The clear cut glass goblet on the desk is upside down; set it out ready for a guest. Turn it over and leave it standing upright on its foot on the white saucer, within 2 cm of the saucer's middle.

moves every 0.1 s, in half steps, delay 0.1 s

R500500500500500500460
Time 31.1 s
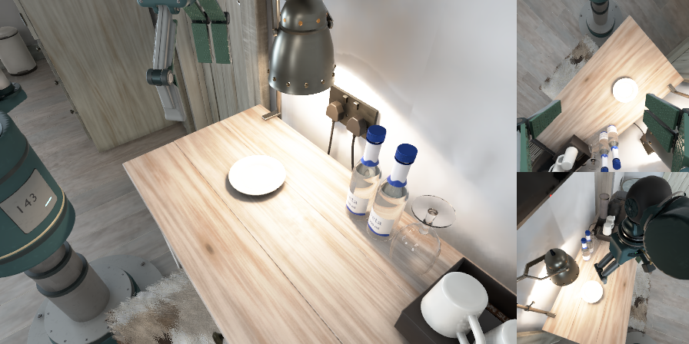C545 R473561368500600500522500598164e336409389

R511504494500490500460
R524510484501476497460
R542516474503462495500
R554518466501450491460
R565522460501442491477
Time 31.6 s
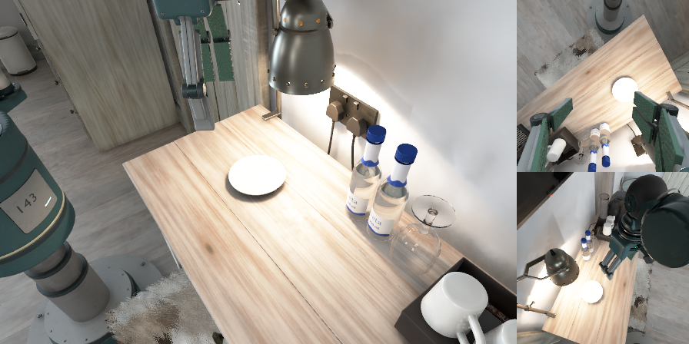C545 R480564364502600502499498600125e342410388

R564522458501440491500
R569524459501440491500
R566524457503440491500
R568524457505440490500
R570524456505440490500
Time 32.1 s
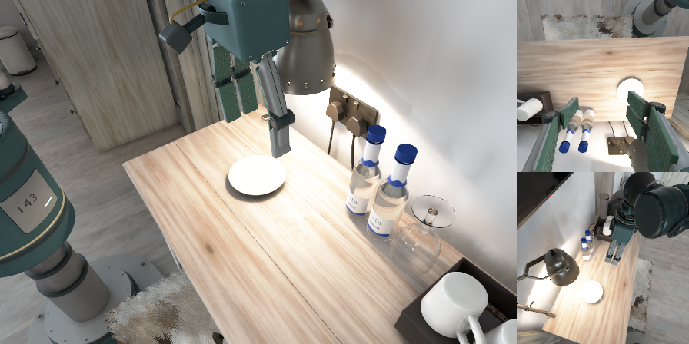C545 R498571352507599509443497582105e361413382

R574526455506440492500
R571526454506442494500
R573526453508442493500
R575528452508440493500
R577528454509440495500
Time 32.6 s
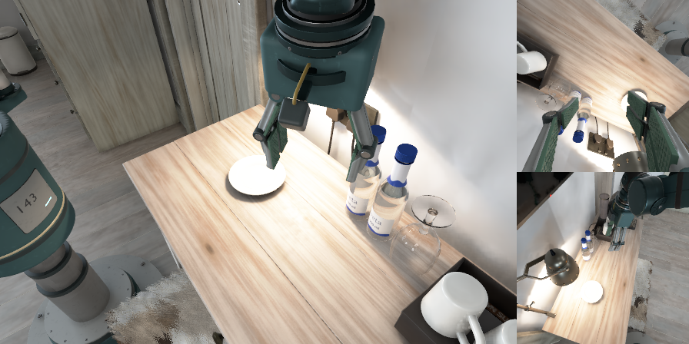C545 R519578339504598520407496536105e385423370

R579528457509442495500
R582530462509442495500
R585530470509444495500
R589530483508446498500
R593530501508452498500
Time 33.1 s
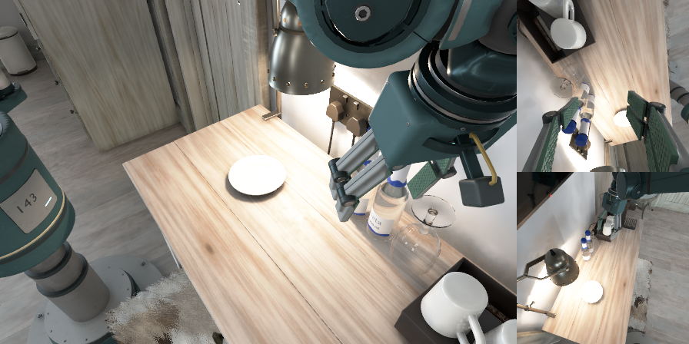C545 R542586329492595529402498479105e412442358

R592528523505462496500
R584524538503472497500
R569520543501480497500
R551516534501486497500
R530506522501492497500
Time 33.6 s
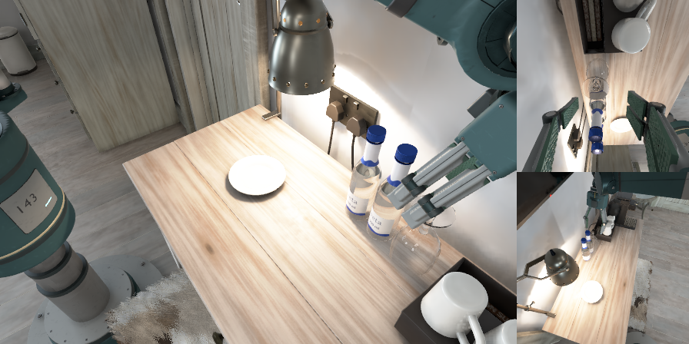C545 R564593336481594529414499449105e434463357

R513502508
R501500504
hold
hold
R500502500
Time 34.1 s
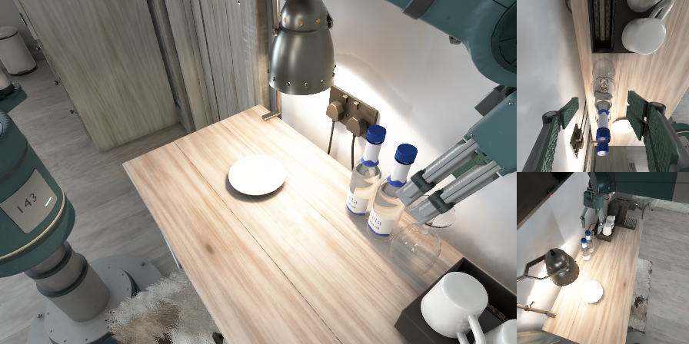C545 R567593338482594529415500447105e437466358

R500512500e498510501
R500526500e498526501
R500538500e498538501
R500546500e503542501
R500546500e503542501
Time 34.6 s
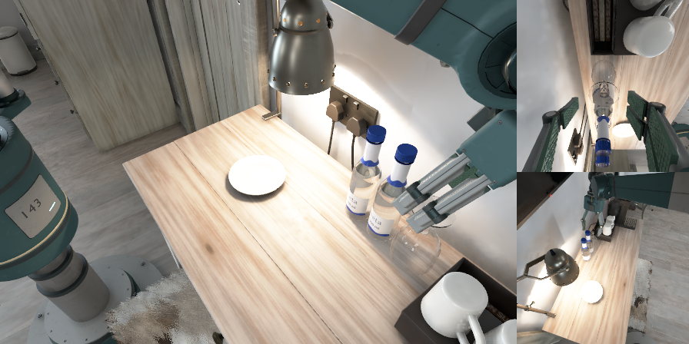C545 R567600338482594529415500447105e437471358

R500544500e503542501
R500542500e501542502
R500540500e501540502
R500538500e501540502
R500538500e501540502
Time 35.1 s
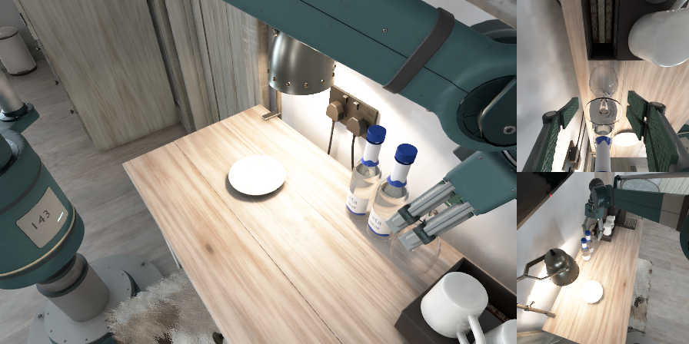C545 R567612338482594529415500447105e437483358

R500540500e501540502
R500538500e501538502
R500538500e501538502
R500538500e501538502
R500538500e501538502
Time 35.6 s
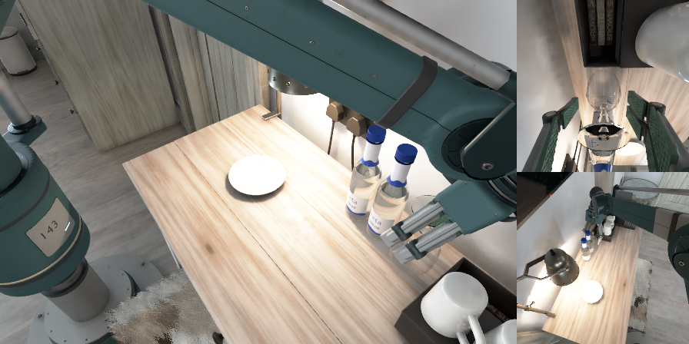C545 R567623338482594529415500447105e437494358

R500528500e496536501
R500516500e496524501
R500504500
hold
hold
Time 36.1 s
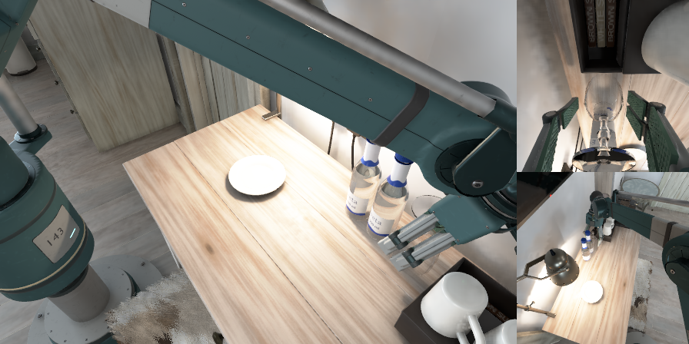C545 R567628338482594529415500447105e437501358

hold
hold
R498514501
R498526501
R499524498
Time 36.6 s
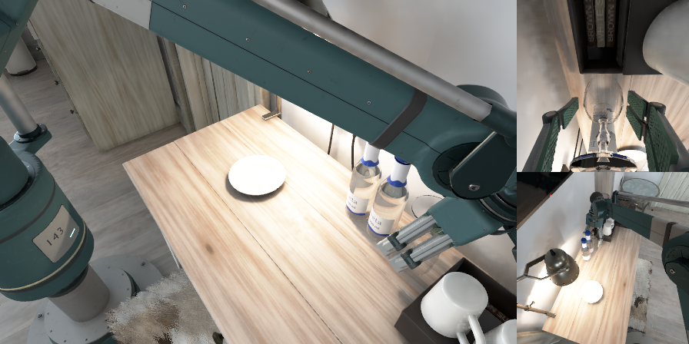C545 R566630338482594529415500447105e437501358

R497516499
hold
hold
R502500499498500501460
hold
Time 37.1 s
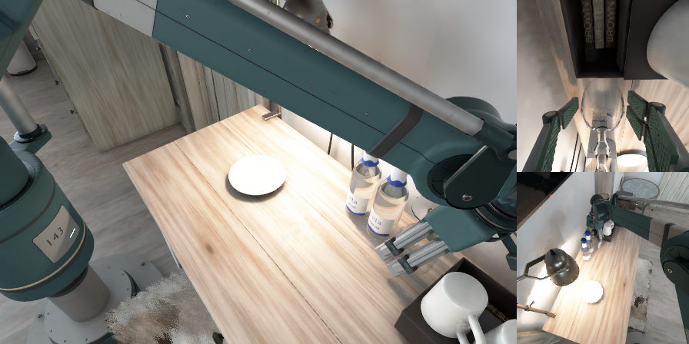C545 R566633338482594530415500447105e438502358

R500500500500500500500
hold
hold
hold
hold
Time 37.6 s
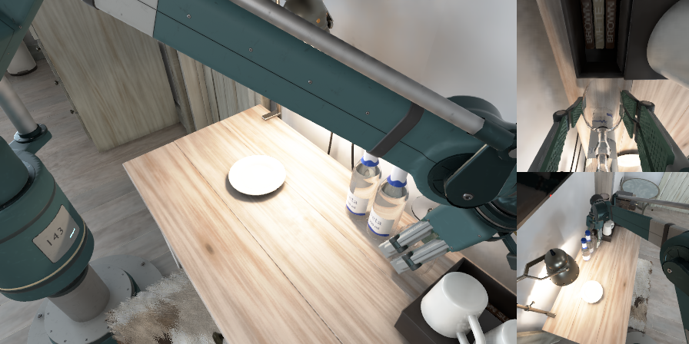C545 R566633338482594529415500447081e438502358

hold
R500486500
R499466498
R496438495499500496500
R490420489499500490500
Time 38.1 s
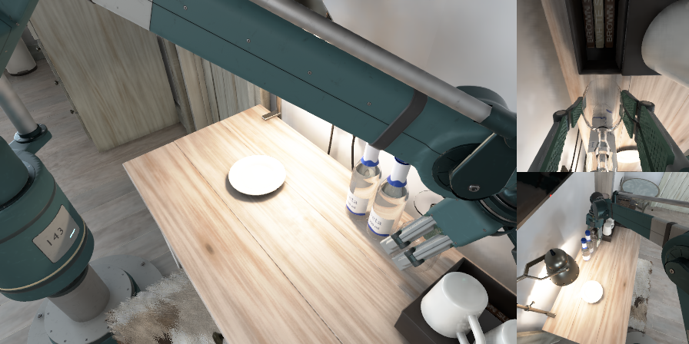C545 R566628337482594529415500447081e437501358

R474420483500502481500
R461432477500506475500
R453442471499508471500
R448450471499510471500
R449456473499512471500
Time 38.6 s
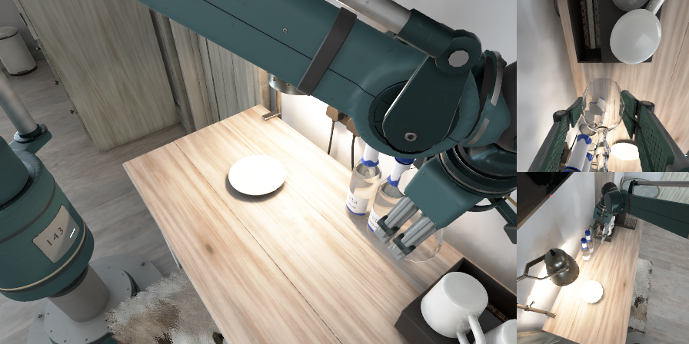C545 R559611332500596528415515450081e417481359

R450464483496514468500
R453468492495514466500
R452468501493514466500
R448472515491514467500
R443474525491516467500
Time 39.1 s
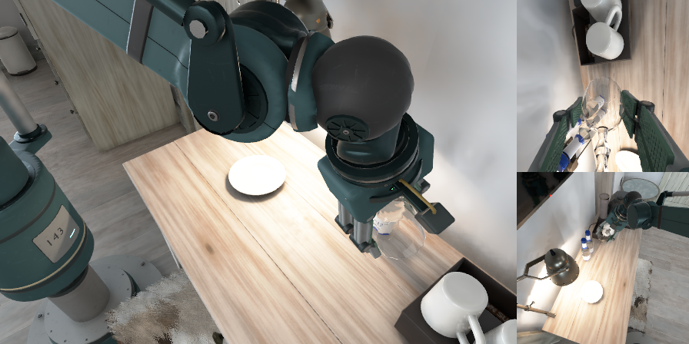C545 R544600329537590522419543461081e388461365

R440476530491516467500
R437478540489514468500
R433478547488514468500
R430478550487516466500
R424478558483516461500
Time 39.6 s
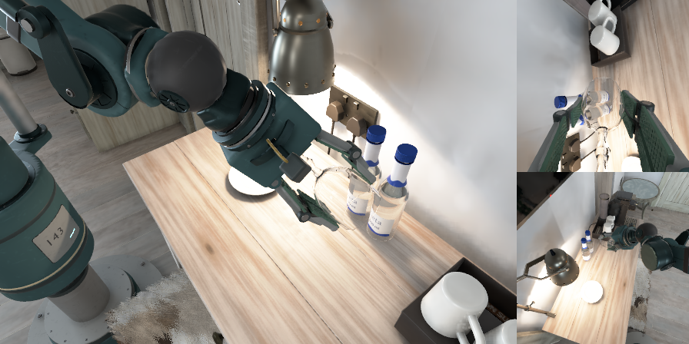C545 R526594339567574505431565466081e358448378

R417478569478516459500
R422480565480514464500
R440486555483510474500
R454492547484506482500
R457492543484506484500
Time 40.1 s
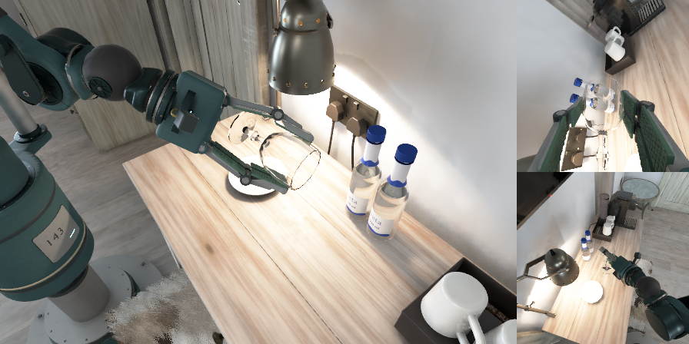C545 R506589356587546483451578460081e336444389

R459494543485506486500
R462494546484506489500
R466496545484504490500
R472500543483500493500
R480504540480494498500
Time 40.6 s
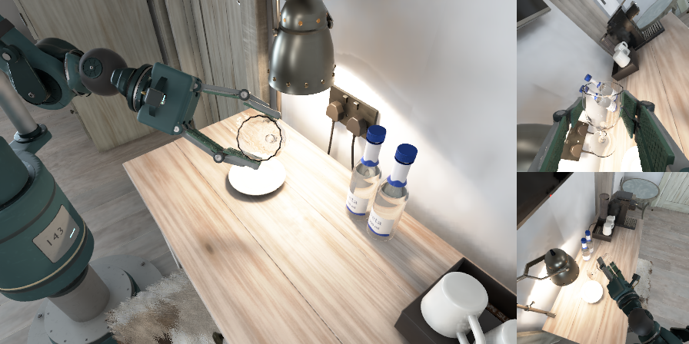C545 R495587368591531471459576450081e334444391

R485508537480490504500
R488512533482484510500
R490516533485480520500
R494516532490478527500
R495514529495478531500
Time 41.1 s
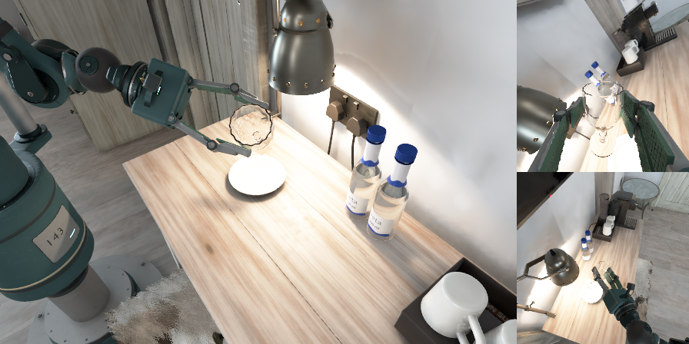C545 R491590379591534477460562432081e333444392

R497510524500478534500
R499510521504476537500
R500514525504472545500
R501516529502468552500
R502516531499468555500
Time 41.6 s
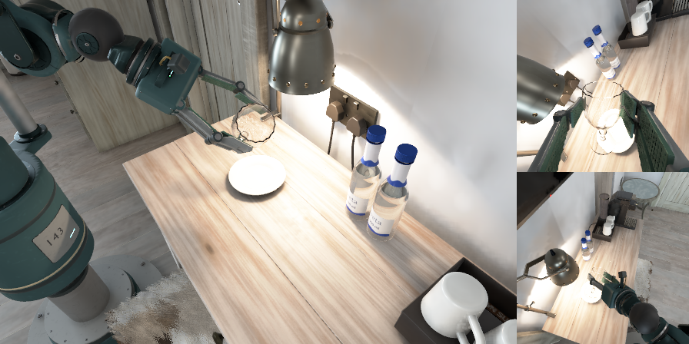C545 R490594386575566497457546422081e315444391

R503516528492468551500
R502516525478470537500
R501518523468472517500
R501522521465476490500
R499522517472478471500
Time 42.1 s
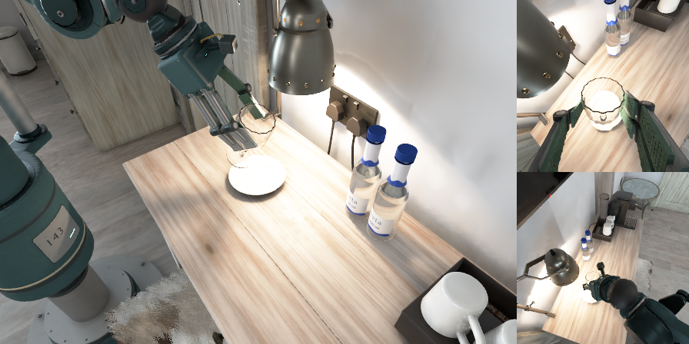C545 R490599393551586496469514406081e323444391

R494520515478482465500
R496522512482486466500
R497524511484492471500
R497520509487496479500
R500510506492498490500
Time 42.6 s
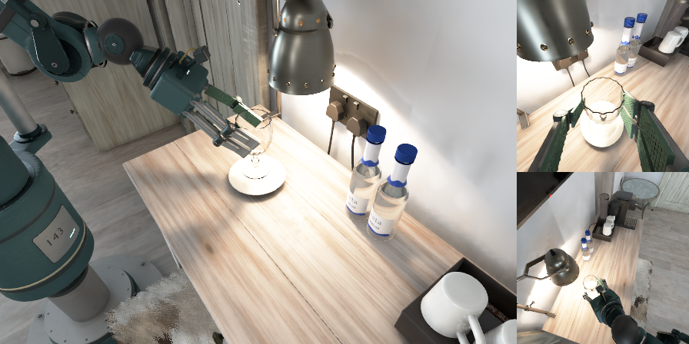C545 R489606397576564489485501401081e330444392

R501502502
hold
hold
R497512499502500499500
R496524501504500501500
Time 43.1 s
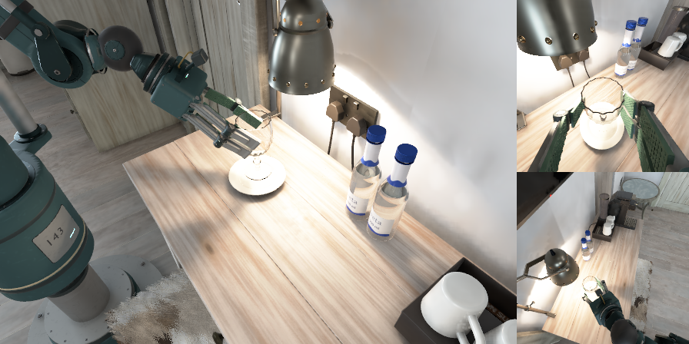C545 R489607397578562488485500401081e334444392

R498524501
R498518501501500504500
R500512500
R500510500501500502531
hold
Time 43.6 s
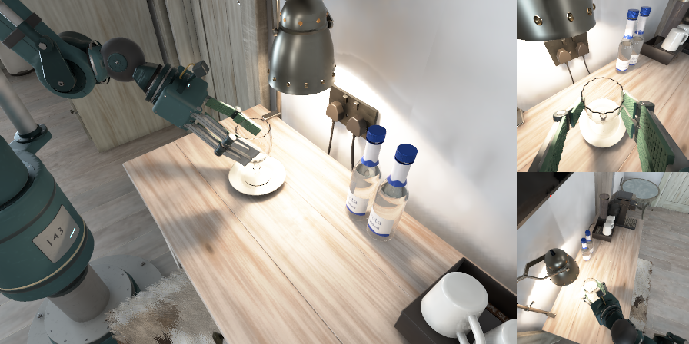C545 R489613397577563490485502401081e341445393

hold
hold
hold
hold
hold
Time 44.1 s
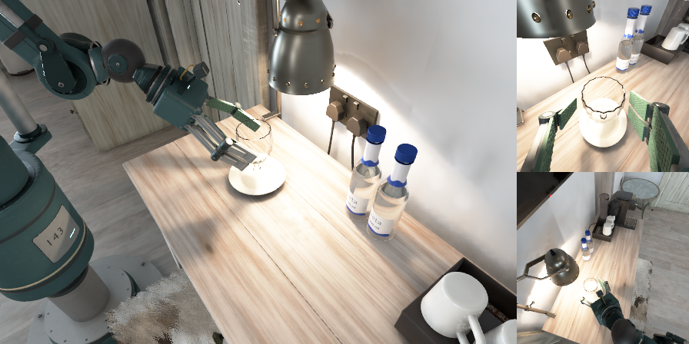C545 R489613397577563490485502401112e342445393

hold
R484488501
R466472505
R451460505
R447456507
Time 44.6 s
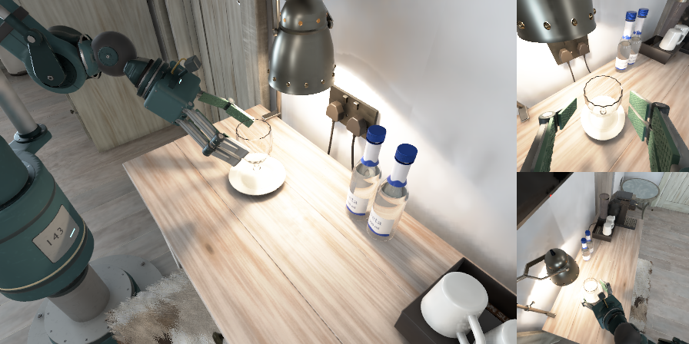C545 R484609398577563490485502401112e334444392

R444452508
R450450508
R452448507
R456452506
R461458504
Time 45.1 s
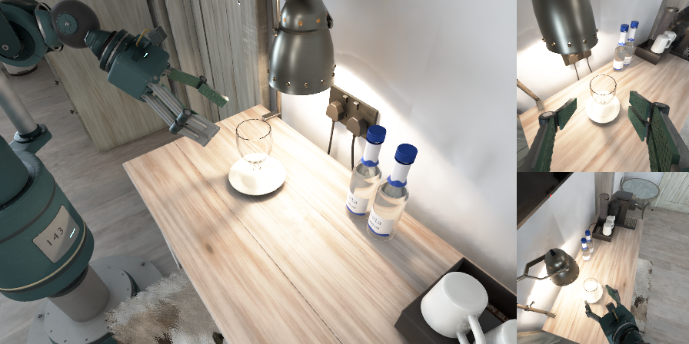C545 R469595400576564489485502401112e298446386

R474470504
R488486502
hold
hold
hold
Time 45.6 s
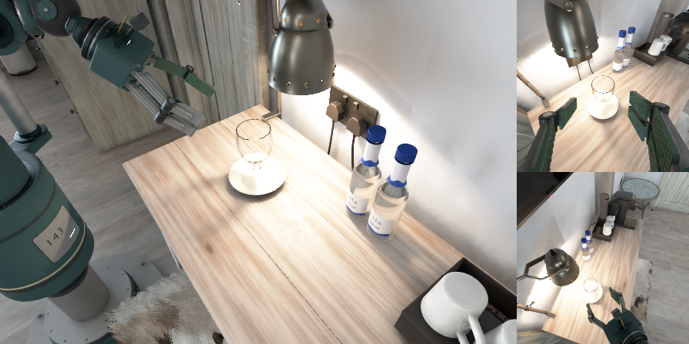C545 R464590400577563490485502401112e283450382

hold
hold
hold
hold
hold
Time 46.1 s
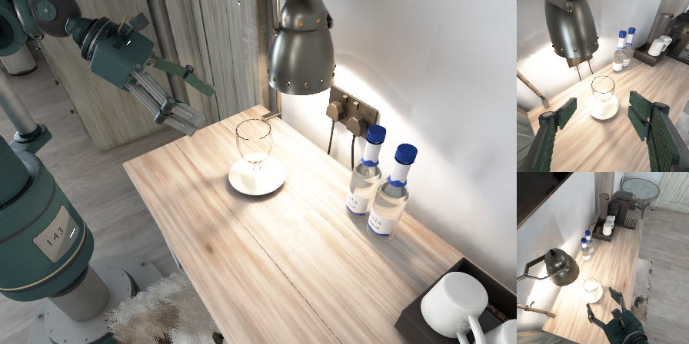C545 R464590400577563490485502401112e283450382

hold
hold
hold
hold
hold
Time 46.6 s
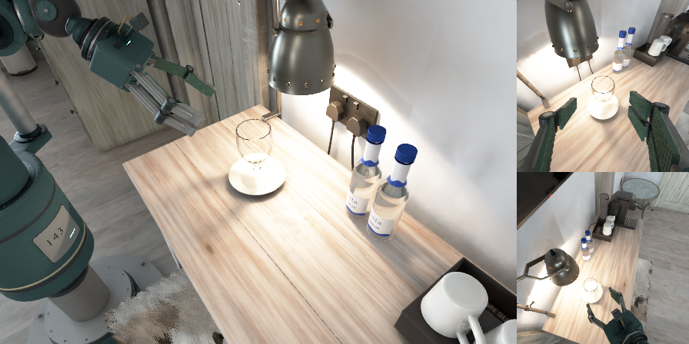C545 R464590400577563490485502401112e283450382

hold
hold
hold
hold
hold
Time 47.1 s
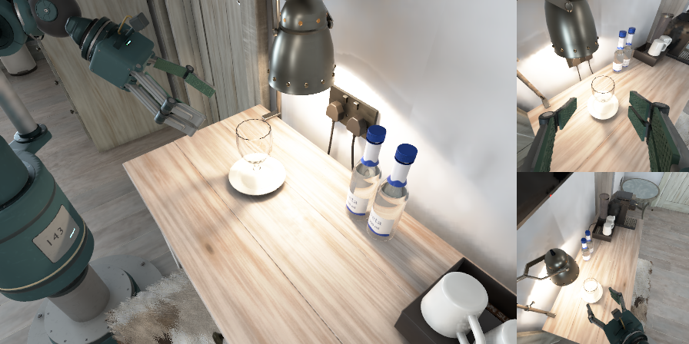C545 R464590400577563490485502401112e283450382

done
